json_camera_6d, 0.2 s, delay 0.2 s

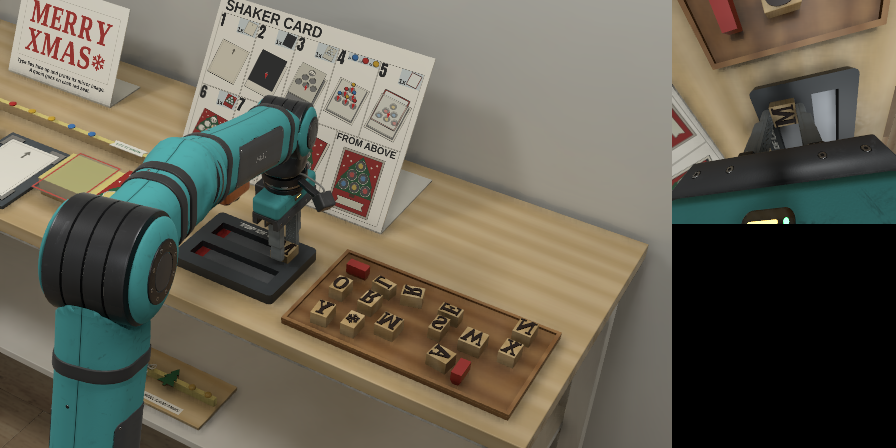R -81 34 1774, -2 78 62, -51 52 -68, 33. Camera 1923, 4 -80 -59
{"arm": {"position": [-0.081, 0.034, 1.774], "rotation": [0.862, 0.330, -0.385, -0.507, 0.525, -0.684], "gripper": 0.033}}

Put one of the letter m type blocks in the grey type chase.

{"arm": {"position": [-0.079, 0.040, 1.778], "rotation": [0.862, 0.329, -0.386, -0.506, 0.496, -0.706], "gripper": 0.024}}
